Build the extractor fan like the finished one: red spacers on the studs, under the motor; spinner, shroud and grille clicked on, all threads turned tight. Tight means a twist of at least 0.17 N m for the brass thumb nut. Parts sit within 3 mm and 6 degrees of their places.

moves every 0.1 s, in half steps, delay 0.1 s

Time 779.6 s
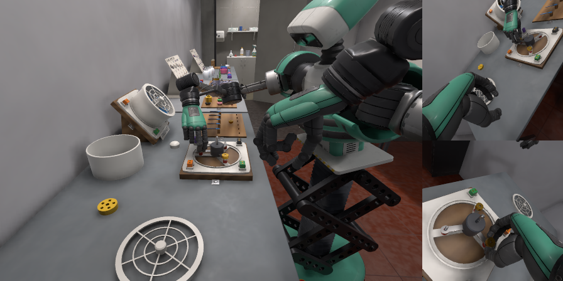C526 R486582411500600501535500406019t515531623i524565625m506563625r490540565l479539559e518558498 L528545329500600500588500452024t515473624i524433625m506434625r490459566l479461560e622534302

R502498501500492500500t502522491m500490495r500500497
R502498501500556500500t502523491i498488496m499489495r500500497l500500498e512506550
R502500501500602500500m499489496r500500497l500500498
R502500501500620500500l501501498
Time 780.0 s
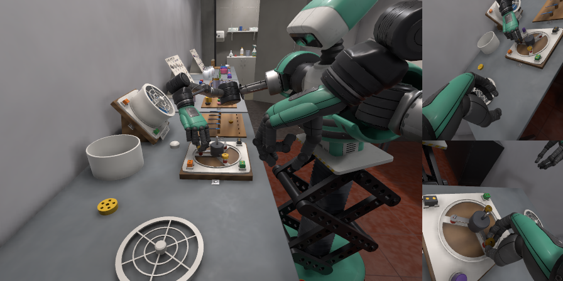C526 R486582411501600500546500411012t516535623i523562624m506562624r490540562l479539556e517557496 L528545329500600500588500452024t515473624i524433625m506434625r490459566l479461560e622534302

R500500500500620500500r500501497l501501498
R501500498500618500500
R501498498499618497500t501517494i499491498m500492497r500500498l500500499
R499498497499622497500t500506498i500497499m500497499r500499501
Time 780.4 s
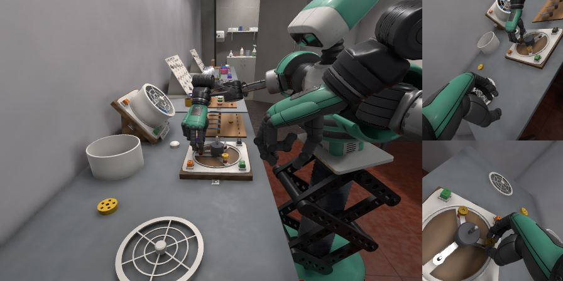C526 R487582411500600501464501407012t516535623i524562625m505561624r490541559l479540553e522558509 L528545329500600500588500452024t515473624i524433625m506434625r490459566l479461560e622534302

R499498497500616500500t500499500i500501500m500501500l500500501
R498498499499576502500i499502500m500502500l500500501
R497498501500524500500t500499500i499503500m500502500
R497500503503458499500i500502500
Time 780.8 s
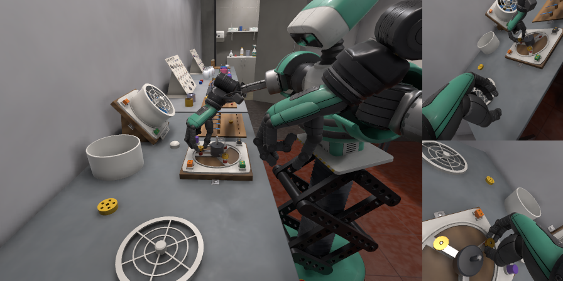C526 R487581411499600499411499455016t515532624i524563625m505563625r491540559l479540554e520558504 L528545329500600500588500452024t515473624i524433625m506434625r490459566l479461560e622534302

R497502501503406499500t501501499
R497502503500382500500i500499500
R497502501497380501500
R497500501497380501500
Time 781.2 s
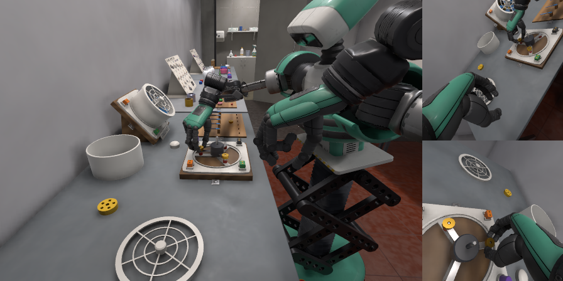C526 R487582411500600501444501417018t516531623i524565625m505564625r491540560l479540554e522557509 L528545329500600500588500452024t515473624i524433625m506434625r490459566l479461560e622534302

R498498499497380501500t499497501i500501500m501500500r500501507l500499506
R500498500498378499500t499500502m501498501
R501498498498380499500m501500500
R503498499498414499500t500501500i500499500
